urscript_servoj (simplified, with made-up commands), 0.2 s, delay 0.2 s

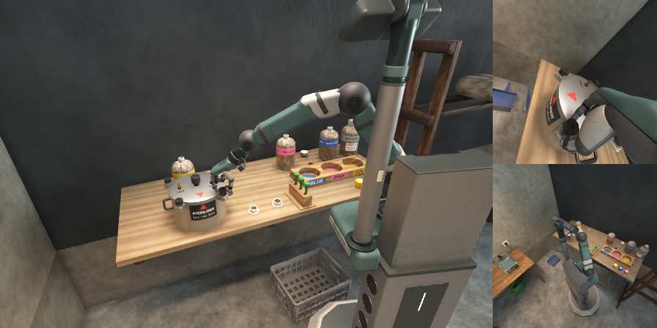R joints -70 26 95 21 0, 254 588 178, 0 0 -100, 34 94 0, 22, tips 14 21 124, 15 71 125, 6 45 63. Torso joints 570. Base. Camera -665 557 762, 88 -6 -46, -9 -99 -4
servoj([-1.2273, 0.4604, 1.6647, 0.3698, -0.0021])
rq_move(197)
set_thumb([0.014, 0.021, 0.124])
set_index([0.015, 0.071, 0.125])
set_middle([0.006, 0.045, 0.063])
set_torso([0.570])
set_base([0.000, 0.000, 0.0000])

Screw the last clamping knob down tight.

servoj([-1.2241, 0.4596, 1.6634, 0.3716, -0.0044])
set_thumb([0.014, 0.020, 0.124])
set_index([0.015, 0.072, 0.125])
set_middle([0.006, 0.044, 0.071])
set_base([0.000, 0.000, -0.0003])
